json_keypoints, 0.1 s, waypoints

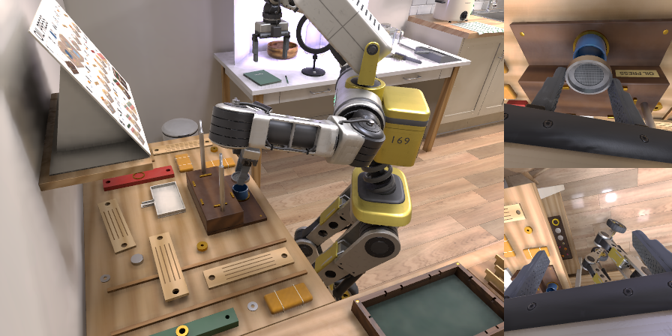R 360 -350 1132, 0 0 -100, -79 -61 0, 110. L 363 90 896, 25 8 -97, -33 94 0, 57. Base. Camera 134 975 1539, 18 -81 -56, -97 -22 2
{"right": {"points": [360.0, -349.5, 1251.7, 411.4, -310.3, 1131.5, 308.3, -389.5, 1131.9]}, "left": {"points": [333.0, 80.4, 1012.3, 349.8, 126.6, 896.3, 375.5, 54.1, 896.6]}, "base": [0.0, 0.0, 0.000]}

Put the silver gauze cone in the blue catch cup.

{"right": {"points": [359.0, -350.0, 1251.6, 409.9, -309.4, 1131.6, 307.6, -389.5, 1131.5]}, "left": {"points": [332.9, 80.4, 990.3, 350.7, 124.3, 874.3, 374.7, 56.5, 874.6]}, "base": [0.1, 0.0, 0.000]}
